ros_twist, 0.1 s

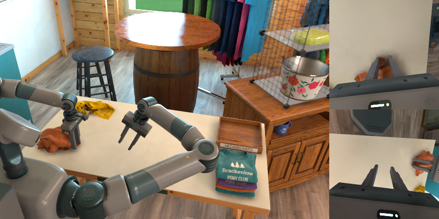R 529 -183 110, -1 42 -91, 16 89 42, 46. L 562 108 15, 0 0 -100, -100 -1 0, 34. Base. Camera -510 -613 1045, 81 19 -55, 24 -97 2

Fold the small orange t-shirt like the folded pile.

right_twist: {linear: {x: 0.000, y: 0.000, z: 0.000}, angular: {x: 0.00, y: 0.00, z: 0.00}}
right_gripper: {position: 0.046}
left_twist: {linear: {x: -0.001, y: -0.001, z: -0.017}, angular: {x: 0.00, y: 0.00, z: 0.00}}
left_gripper: {position: 0.034}
cmd_vel: {linear: {x: 0.000, y: 0.000}, angular: {z: 0.00}}
